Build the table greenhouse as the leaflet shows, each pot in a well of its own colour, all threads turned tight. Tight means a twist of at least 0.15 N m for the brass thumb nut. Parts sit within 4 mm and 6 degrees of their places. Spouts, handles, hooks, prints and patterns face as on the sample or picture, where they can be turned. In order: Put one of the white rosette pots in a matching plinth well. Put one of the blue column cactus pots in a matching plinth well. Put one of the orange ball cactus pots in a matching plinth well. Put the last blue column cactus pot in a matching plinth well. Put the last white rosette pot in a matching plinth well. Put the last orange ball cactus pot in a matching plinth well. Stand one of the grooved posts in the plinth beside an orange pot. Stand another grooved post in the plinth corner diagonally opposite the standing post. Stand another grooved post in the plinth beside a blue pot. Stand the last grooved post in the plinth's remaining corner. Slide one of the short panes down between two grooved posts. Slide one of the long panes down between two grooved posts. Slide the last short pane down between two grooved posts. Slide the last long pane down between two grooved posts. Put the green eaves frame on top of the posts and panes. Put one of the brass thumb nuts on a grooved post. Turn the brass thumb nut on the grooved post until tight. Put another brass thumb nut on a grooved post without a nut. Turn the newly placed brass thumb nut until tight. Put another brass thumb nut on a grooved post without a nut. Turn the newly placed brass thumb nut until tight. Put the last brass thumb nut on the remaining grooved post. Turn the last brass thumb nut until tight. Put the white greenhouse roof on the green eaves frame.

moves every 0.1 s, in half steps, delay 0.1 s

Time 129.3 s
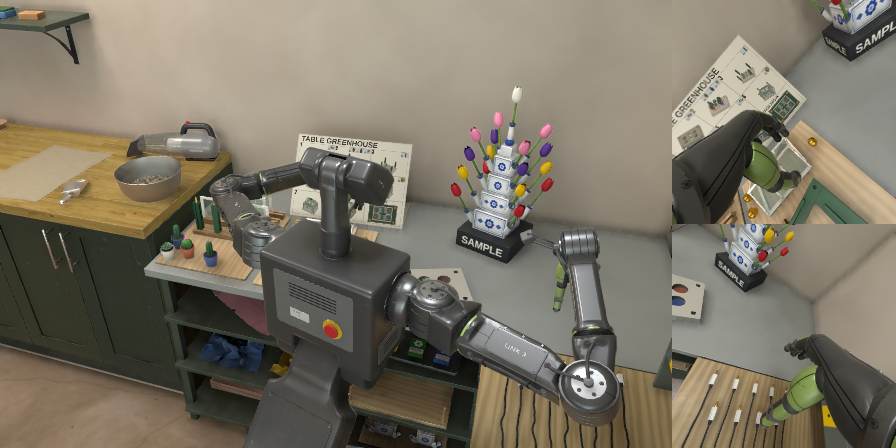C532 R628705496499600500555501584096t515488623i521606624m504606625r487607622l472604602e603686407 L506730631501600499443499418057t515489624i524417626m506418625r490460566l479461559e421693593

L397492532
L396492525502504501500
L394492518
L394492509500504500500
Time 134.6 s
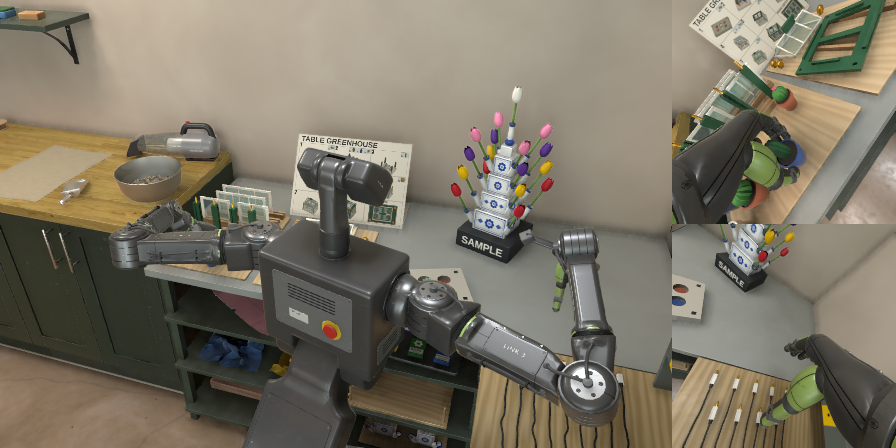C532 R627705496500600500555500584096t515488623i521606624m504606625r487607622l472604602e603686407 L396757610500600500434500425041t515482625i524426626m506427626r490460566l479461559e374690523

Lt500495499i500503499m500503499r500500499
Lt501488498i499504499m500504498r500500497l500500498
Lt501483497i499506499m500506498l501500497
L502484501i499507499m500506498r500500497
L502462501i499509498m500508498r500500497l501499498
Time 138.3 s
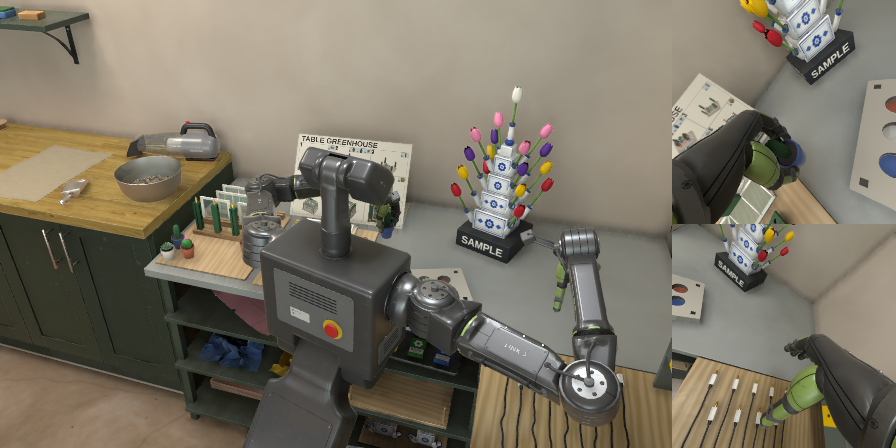C532 R628705496499600500555501584096t515488623i521606624m504606625r487607622l472604602e603685407 L541733610499600501433500425038t515481624i524428626m506429625r490457556l478458551e451697600

L576504428e590498497
L573504427500500500500
L570502423
L569504421
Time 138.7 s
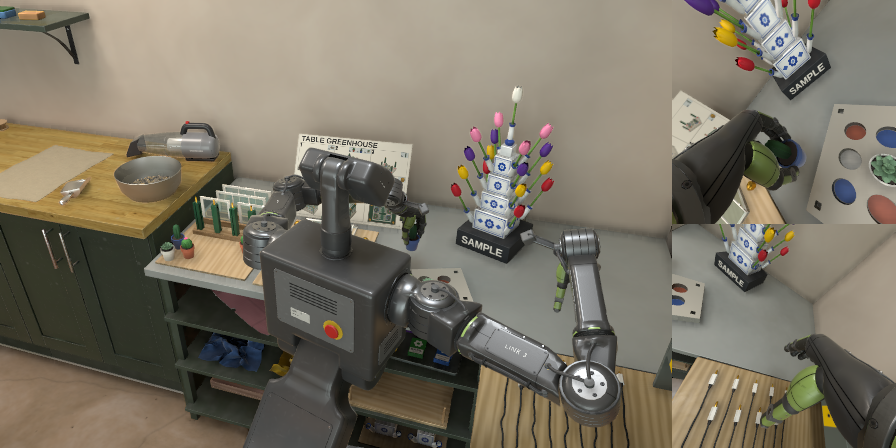C532 R628705496499600500555501584096t515488623i521606624m504606625r487607622l472604602e603686407 L558735594499600500433500425038t515481624i524428626m506429625r490457556l478458551e471697598

L568510418t500485497
L563516418
L556524424e578508464
L548532433e568510464
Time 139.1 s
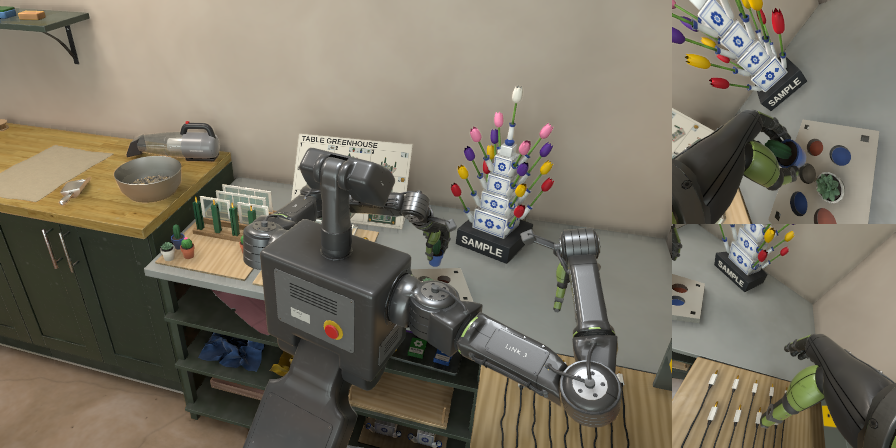C532 R628705496499600500555501584096t515488623i521606624m504606625r487607622l472604602e603686407 L573738577499600500433500425038t515481624i524428626m506429626r490457556l478458551e489699592

L530536454
L514536473
L505522489
hold
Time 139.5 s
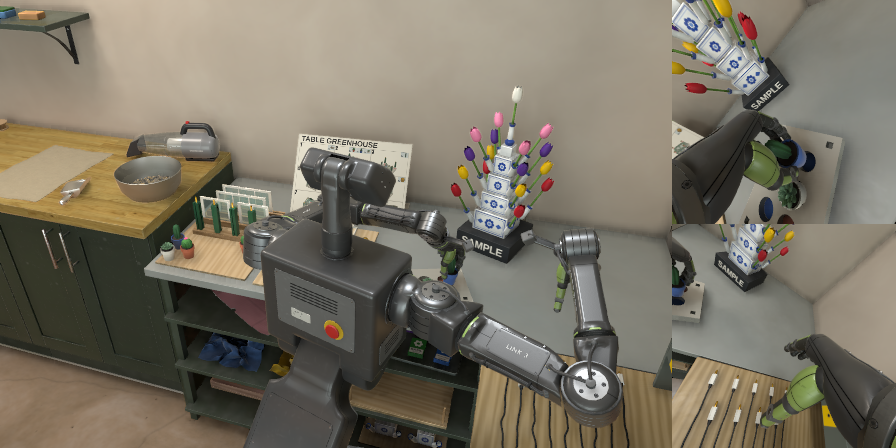C532 R628705496499600500555501584096t515488623i521606624m504606625r487607622l472604602e603686407 L579746568499600500433500425038t515481624i524428626m506429626r490457556l478458551e495703588

hold
hold
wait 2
L494496499
L492496499
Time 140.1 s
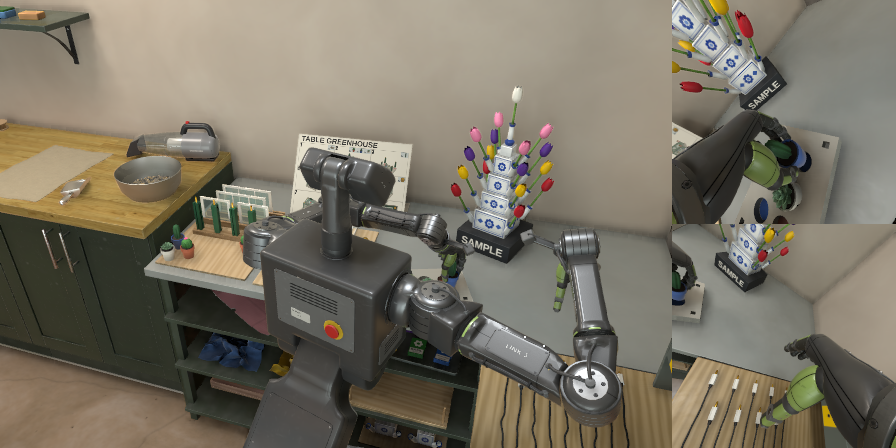C532 R628705496499600500555501584096t515488623i521606624m504606625r487607622l472604602e603686407 L579746568500600500433500426038t515481624i524428626m506429626r490457556l478458551e495703588

hold
hold
hold
L498508499
L498520499
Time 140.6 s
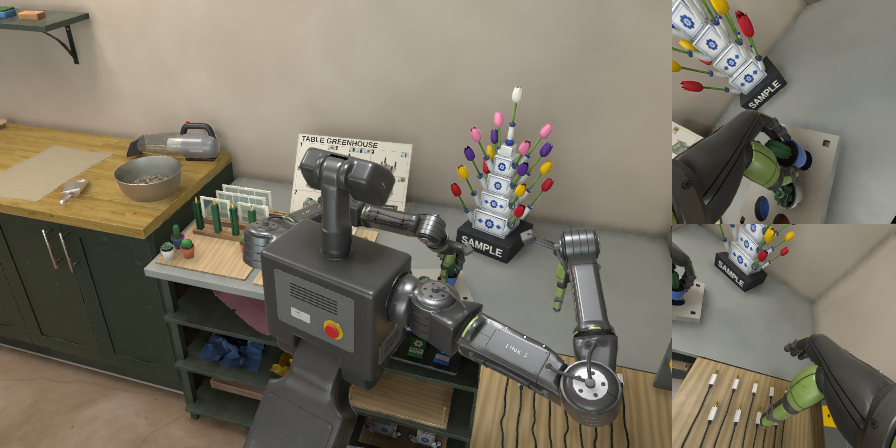C532 R628705496499600500555501584096t515488623i521606624m504606625r487607622l472604602e603686407 L578746568500600500433500425038t515481624i524428626m506429626r490457556l478458551e495703588

L496530500
L496534500
L497530501500498500500
L498522499
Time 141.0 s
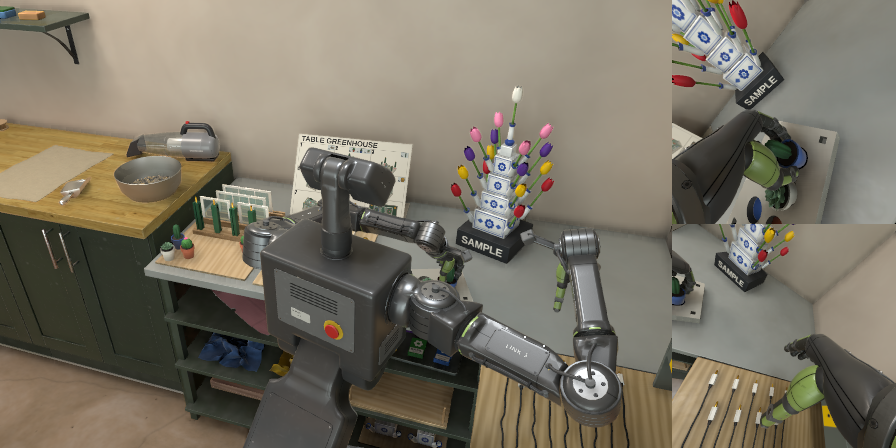C532 R628705496499600500555501584096t515488623i521606624m504606625r487607622l472604602e603686407 L578754568499600500433500425038t515481624i524428626m506429626r490457556l478458551e494707587

L498510499500500500500
hold
hold
Lt501488498i500506498m500505498
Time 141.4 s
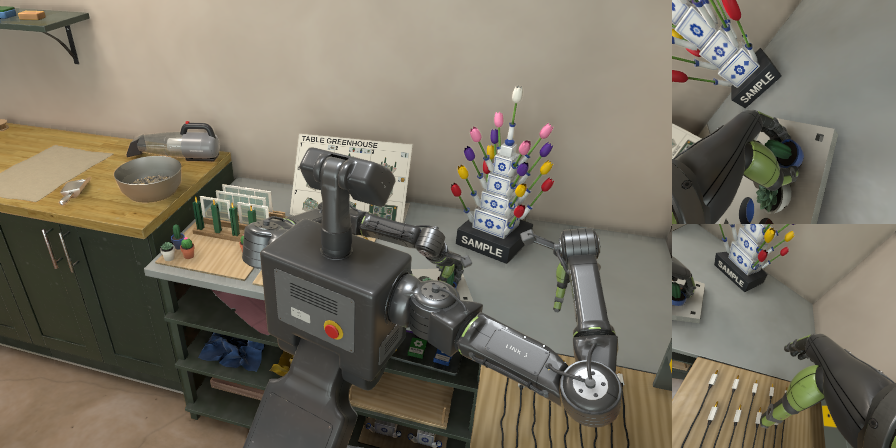C532 R628705496499600500555501584096t515488623i521606624m504606625r487607622l472604602e603686407 L578756568499600500434500425038t515481624i524428626m506429626r490457556l478458551e494708587

L498498499t500496500i500502500m500502500
Lt500501500i500499500m500499500
Lt500503500i499497500m500497500
Lt500505500i499495500m500495500
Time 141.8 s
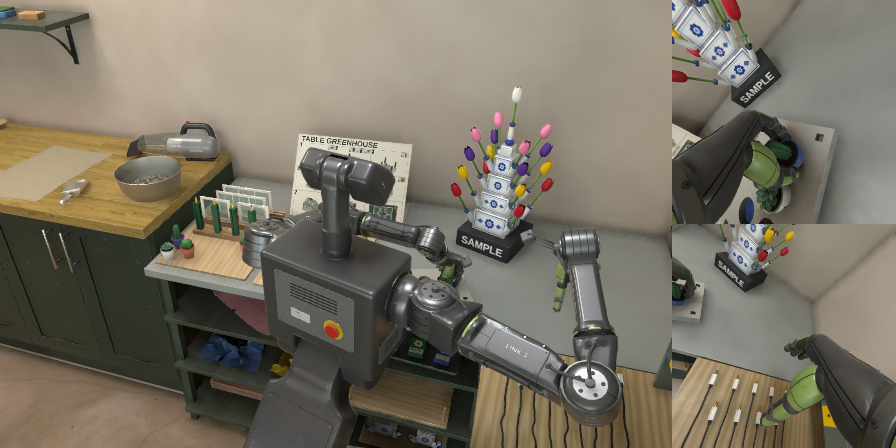C532 R628705496499600500555501584096t515488623i521606624m504606625r487607622l472604602e603686407 L578756568499600500434500425042t515483624i524426626m506427626r490457556l478458551e494708587

Lt500509500i500489500m500489500r500502504l500500503
Lt500505500i500492500m500491500r500501504l500501503
Lr500502507l501502506
L496494500t500499500l500501503
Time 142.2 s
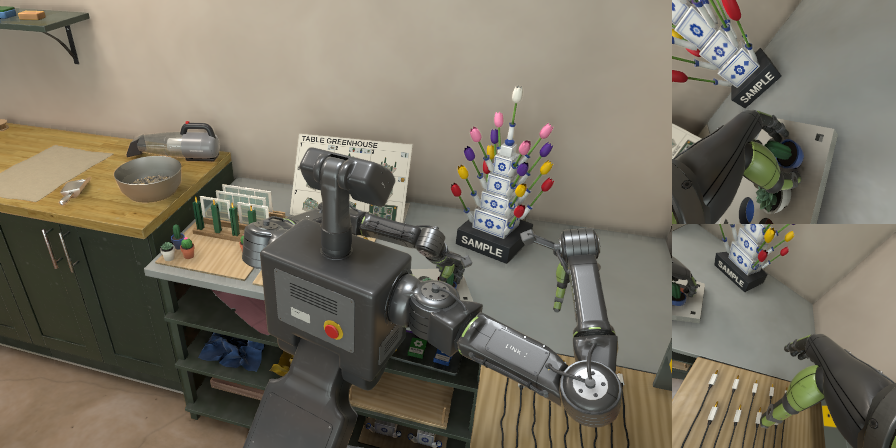C532 R628705496499600500555501584096t515488623i521606624m504606625r487607622l472604602e603686407 L578756568499600500434500425058t515490624i523417626m506417626r490459560l478460555e494708587

L496480500i500501500r500500504l500500503
L495460502r500500502l500500502e505476504
L488440512r500500502e497462512
L477428527500498500500e482456521
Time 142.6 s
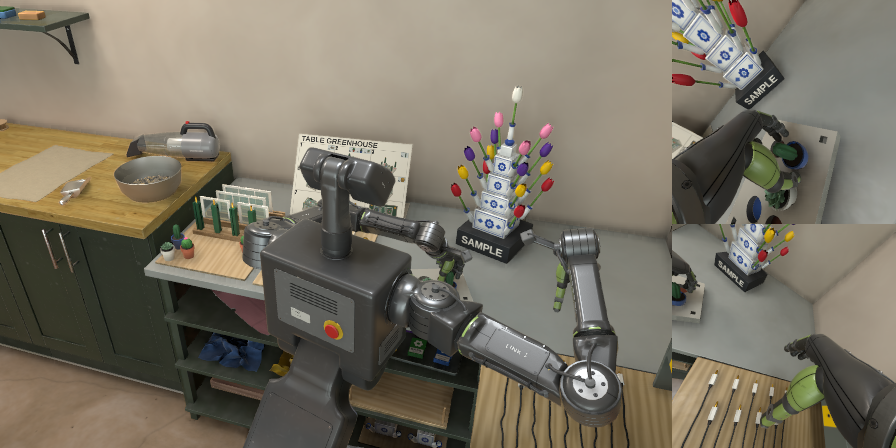C532 R628705496499600500555501584096t515488623i521606624m504606625r487607622l472604602e603686407 L577749569499600500434500425057t515489625i523418626m506417626r490460565l478460558e493704588

L462430549500496500500m500501500r500500501l501500501
L446442566500494500500r500500501
L437456576500494500500
L434470578498494499500l500501501
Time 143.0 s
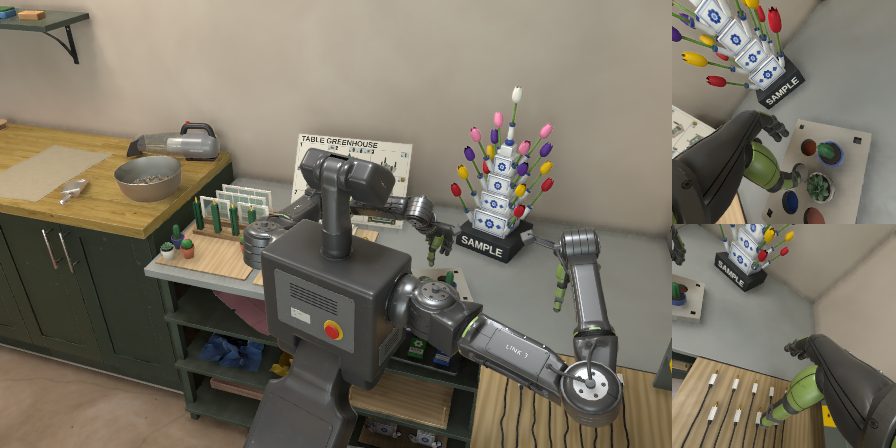C532 R628705496499600500555501584096t515488623i521606624m504606625r487607622l472604602e603686407 L567736582499600500437500423057t515489625i523418626m506418626r490460566l479460559e482697595

L430480579498492499500
L428488578500492500500e417490521
L425490575500492500500
L423490574500492500500
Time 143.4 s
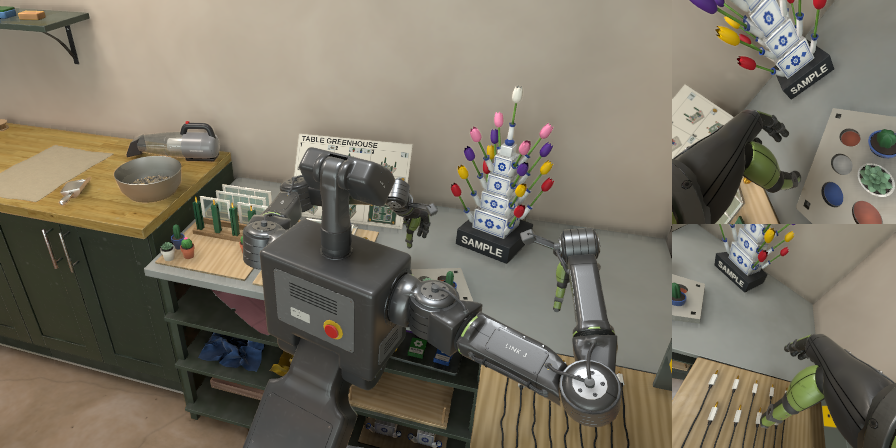C532 R628705496499600500555501584096t515488623i521606624m504606625r487607622l472604602e603686407 L554733597500600500441500420057t515489625i523418626m506418626r490460566l479461560e469696599

L419492572500492500500
L416490569500492500500
L414490565500492500500
L412490565500492500500e419490492
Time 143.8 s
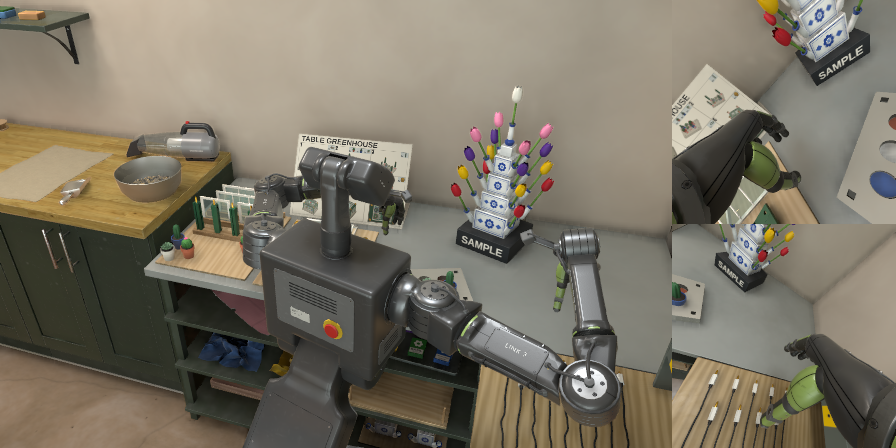C532 R628705496499600500555501584096t515488623i521606624m504606625r487607622l472604602e603685407 L535732614500600499446499416057t515489625i523418626m506418626r490460566l479461560e446696600

L409492561500490500500e419486487
L407490556500490500500
L404490553500492500500
L403492550500492500500
